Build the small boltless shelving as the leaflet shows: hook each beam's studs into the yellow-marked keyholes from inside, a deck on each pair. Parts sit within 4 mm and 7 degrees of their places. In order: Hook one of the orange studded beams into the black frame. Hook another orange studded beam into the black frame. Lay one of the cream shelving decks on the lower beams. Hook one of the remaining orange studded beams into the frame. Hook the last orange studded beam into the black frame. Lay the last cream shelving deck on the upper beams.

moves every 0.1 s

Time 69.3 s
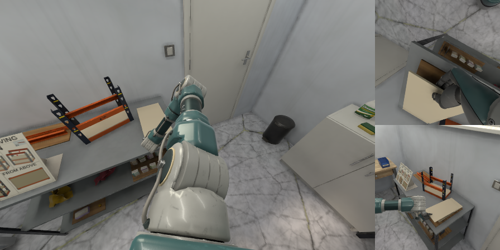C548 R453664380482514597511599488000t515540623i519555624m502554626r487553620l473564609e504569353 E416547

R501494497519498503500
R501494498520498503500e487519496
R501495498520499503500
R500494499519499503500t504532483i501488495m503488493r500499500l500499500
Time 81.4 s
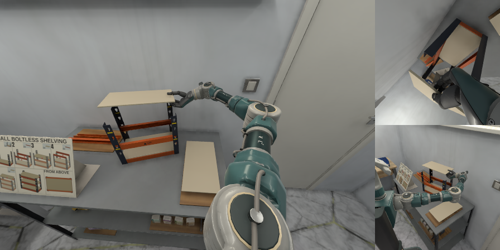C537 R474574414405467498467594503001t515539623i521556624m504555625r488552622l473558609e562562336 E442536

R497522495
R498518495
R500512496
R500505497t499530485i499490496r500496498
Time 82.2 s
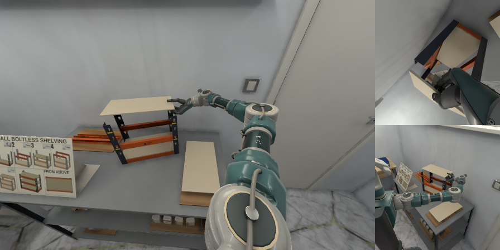C537 R473583413405468498468595503001t515539623i520555624m504554625r487552622l473558609e562562336 E442536

R496504498500498504500
R493510499501496506500
R494515498499497504500
R497515497497498502500
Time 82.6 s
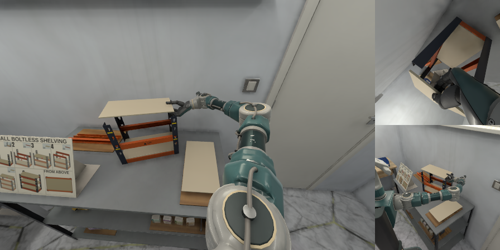C537 R471587413407464495464593502001t515539623i520555624m504554625r487552622l473558609e558563338 E442536

R500512498
R500509499
R501507499
R503506498
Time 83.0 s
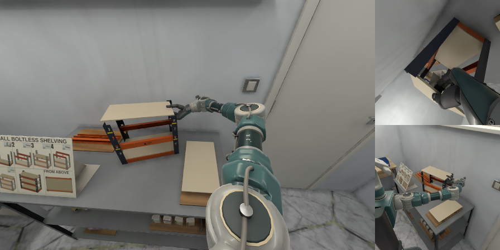C537 R470593413407464494464593500001t515539623i520555624m504554625r487552622l473558609e555564340 E442536

R506503498499500501500
R507500499
R505499499500500500500
R502499498501500498500
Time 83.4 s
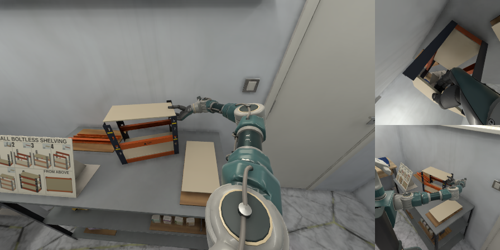C537 R473594414407465495465594500001t515539623i520555624m504554625r487552622l473558609e556564340 E442536

R501498497500502499500
R500498497500503500500
R500500498502502501500
R500501498504500500500
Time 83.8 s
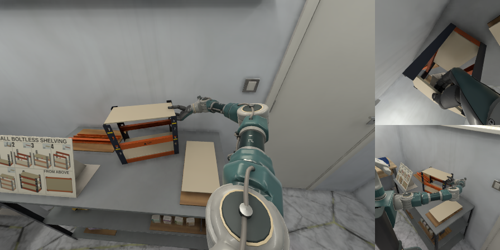C537 R473595414406467497467594503001t515539623i520555624m504554625r487552622l473558609e557563339 E442536

R500502498504499500500
R500502498504500501500
R499502497503500501500
R499501497501499500500
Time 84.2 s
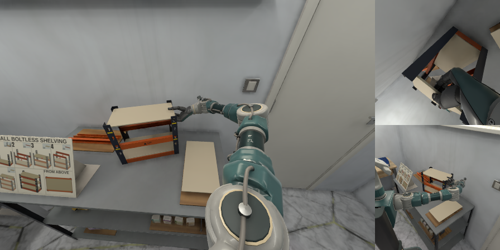C537 R473597414405469494468595508001t515539623i520555624m504554625r487552622l473558609e557564339 E442536

hold
hold
hold
R500498497
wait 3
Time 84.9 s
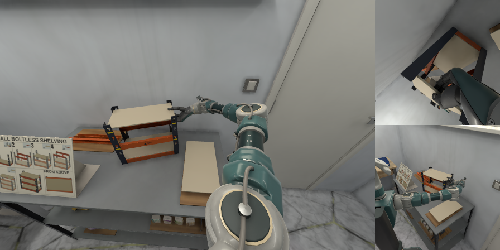C537 R472597414405470493469595508001t515539623i520555624m504554625r487552622l473558609e557564339 E442536

R500508498
R500519498
R499529498
R499534498
